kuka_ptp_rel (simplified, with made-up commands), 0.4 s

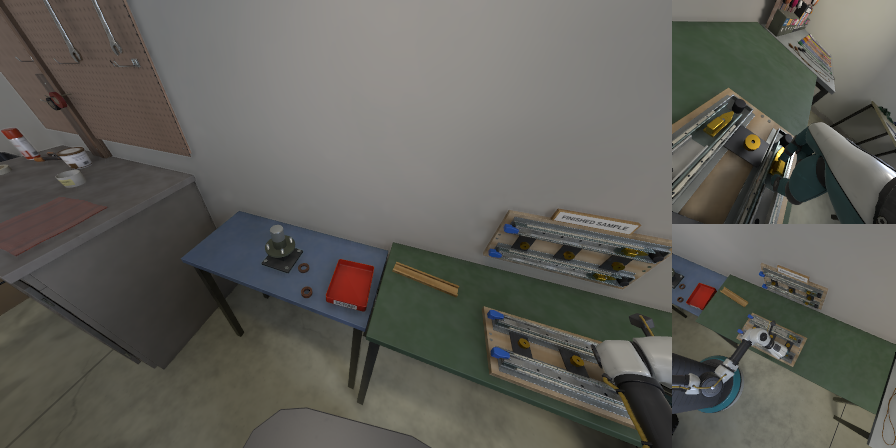R joints 8 46 73 8 -85 91, 347 -662 49, 0 0 -100, -18 -98 0, 11, tips 15 29 124, 15 66 126, 7 45 63, -10 43 56, -22 42 52. Torso joints 445. Base. Camera 74 11 698, 75 16 -64, 20 -98 0

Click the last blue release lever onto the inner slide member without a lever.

PTP_REL {A1 -1.46, A2 3.77, A3 5.21, A4 3.86, A5 -4.14, A6 0.85}
GRIP(11.3)
SET_thumb({thumb_x -0.2, thumb_y -1.0, thumb_z 0.0})
SET_middle({middle_x 0.0, middle_y -1.0, middle_z 5.1})
SET_ring({ring_x 0.1, ring_y -2.1, ring_z 3.2})
SET_little({little_x 0.5, little_y -2.0, little_z 3.3})
